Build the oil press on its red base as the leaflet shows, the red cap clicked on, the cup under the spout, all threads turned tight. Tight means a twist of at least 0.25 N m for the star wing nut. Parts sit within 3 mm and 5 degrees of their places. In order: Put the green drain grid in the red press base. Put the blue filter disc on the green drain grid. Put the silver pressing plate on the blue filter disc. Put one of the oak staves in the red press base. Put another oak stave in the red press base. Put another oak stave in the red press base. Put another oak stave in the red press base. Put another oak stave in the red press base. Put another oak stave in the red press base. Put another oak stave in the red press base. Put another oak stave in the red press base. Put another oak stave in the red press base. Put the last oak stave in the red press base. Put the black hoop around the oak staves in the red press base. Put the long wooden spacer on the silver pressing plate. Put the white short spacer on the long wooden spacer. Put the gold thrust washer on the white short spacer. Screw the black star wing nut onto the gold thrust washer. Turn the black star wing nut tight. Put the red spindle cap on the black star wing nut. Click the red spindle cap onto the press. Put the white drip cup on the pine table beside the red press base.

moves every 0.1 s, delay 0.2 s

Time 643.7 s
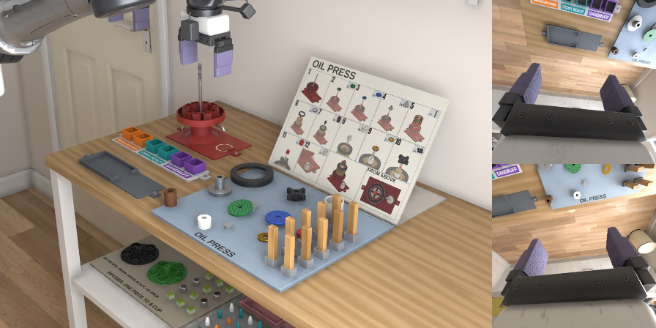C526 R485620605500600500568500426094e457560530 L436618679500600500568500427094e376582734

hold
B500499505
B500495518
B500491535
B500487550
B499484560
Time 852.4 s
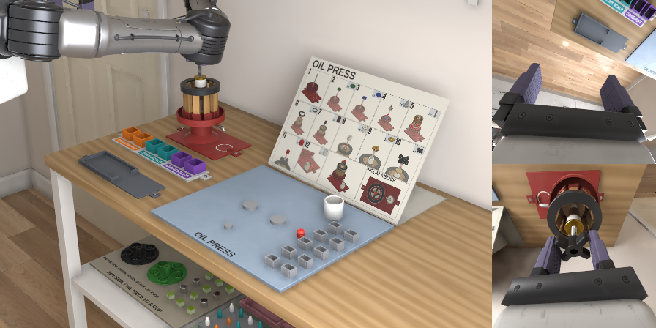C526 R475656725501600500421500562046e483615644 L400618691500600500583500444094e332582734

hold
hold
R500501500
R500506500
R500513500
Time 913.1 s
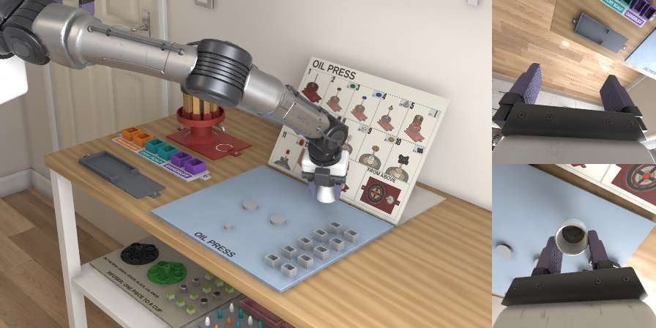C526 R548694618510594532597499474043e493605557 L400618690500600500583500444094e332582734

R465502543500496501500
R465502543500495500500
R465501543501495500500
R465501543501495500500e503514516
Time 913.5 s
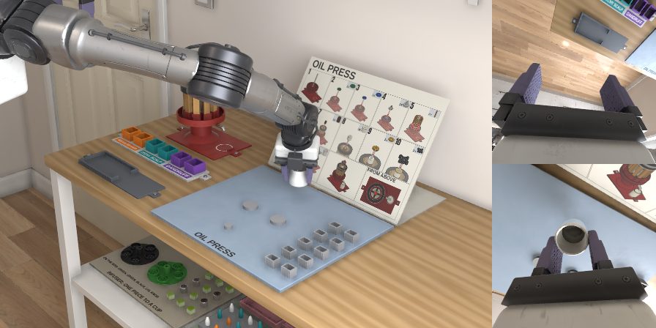C526 R533695636507594532598499481043e494610560 L400618690500600500583500444094e332582734

R466502542500495500500e503515519
R466501543500496500500e503518523
R465502542500496501500
R465501543500495501500
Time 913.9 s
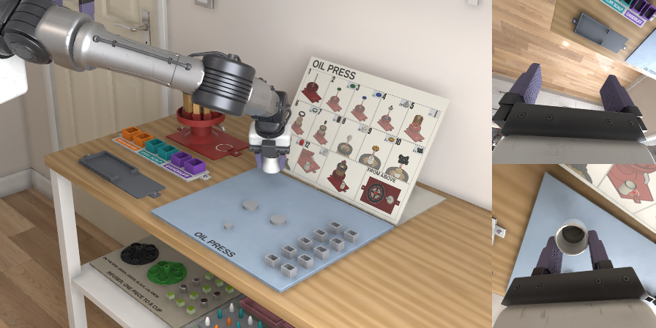C526 R518695655505594533599499487043e495617569 L400618691500600500583500444094e332582734

R465501543500495500500 L500500500
R465501543501496500500
R465502542501496500500
R465502542500495500500
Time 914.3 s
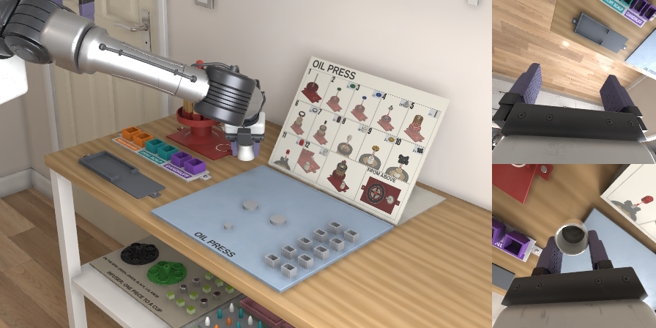C526 R502696674502594534600500494043e495626581 L400618691500600500583500444094e332582734

R466502541500495500500
R470506537500496500500
R475511531500496500500e492513531
R485514519501497500500
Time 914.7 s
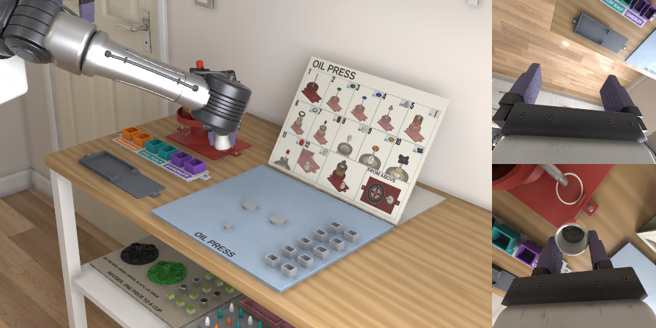C526 R488697691500594534600500501043e492635596 L400618691500600500583501444094e332582734

R494514508501498500500
R499510500
hold
hold
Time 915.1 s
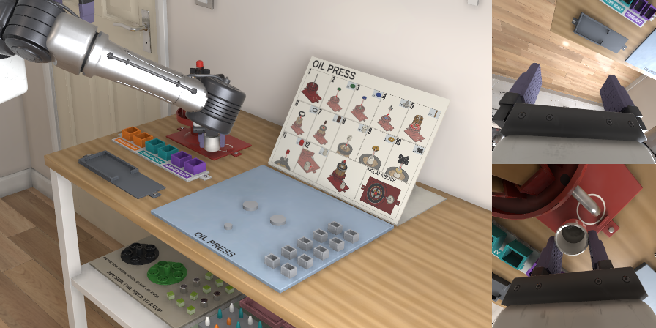C526 R484703696499594534600500504043e490638602 L400618690500600500583500444094e332582734

hold
R505503505499500500500
R510505510
R513503514
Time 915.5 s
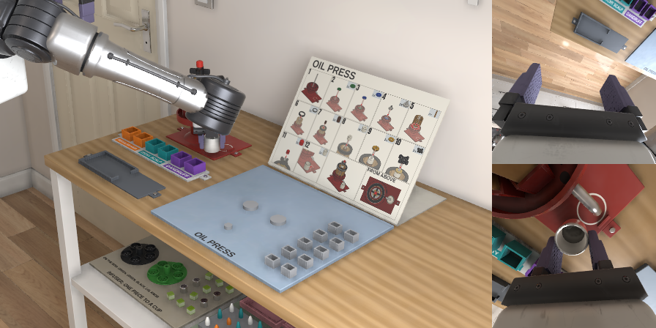C526 R484703697499594534600500504043e490639603 L400618690500600500583500444094e332582734

R514501514
R513500512
R511499510
R507499506
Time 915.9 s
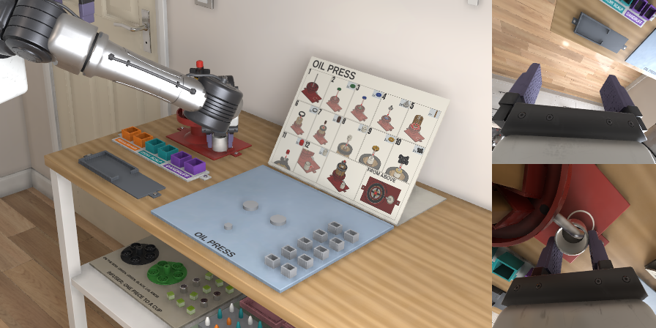C526 R490704703499594533600500504043e488640608 L400618690500600500583500444094e332582734

hold
hold
hold
R500501500
R500502499500500500510
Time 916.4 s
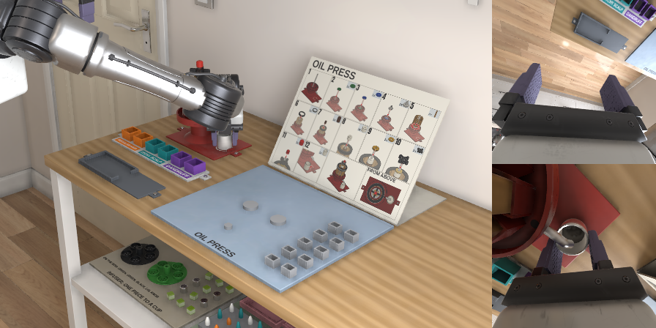C526 R492704704499594533600500504043e488640610 L400618690500600500583500444094e332582734

hold
hold
hold
hold
hold
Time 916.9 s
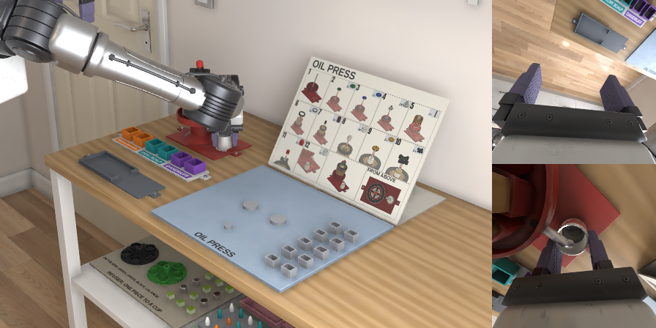C526 R492705704499594533600500504047e488640610 L400618691500600500583500444094e332582734

R500500501
hold
hold
hold
R500493494
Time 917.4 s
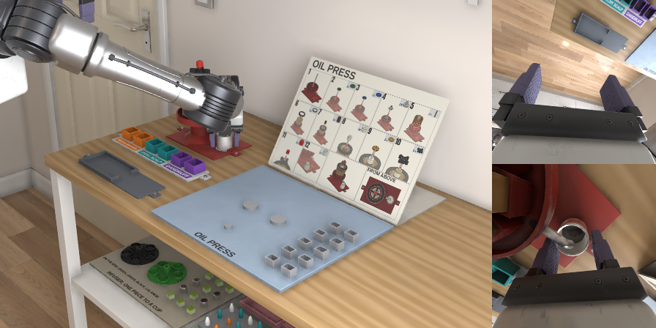C526 R492705704499594533600500504053e488640610 L400618690500600500583500444094e332582734

R500486487500500500540
R501477477499500500540
R499471470496500500540
R498466463492500500540
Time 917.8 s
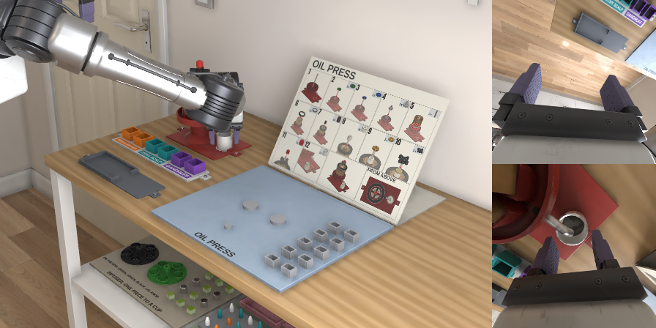C526 R492699699499594533600499504053e491637604 L400618691500600500583500444094e332582734

R496464459489500500540
R496464456487500500534
R495465456486500500500
R495467459487500500500
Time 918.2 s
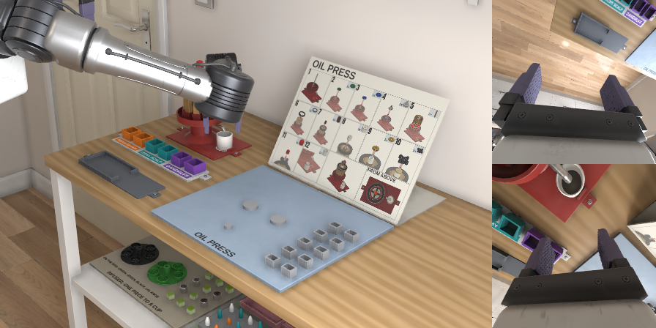C526 R490684682500598519600500504078e496626592 L400618690500600500583500444094e332582734

R496471464488500500500
R497478473491500500500
R498485482494500500500
R499493491
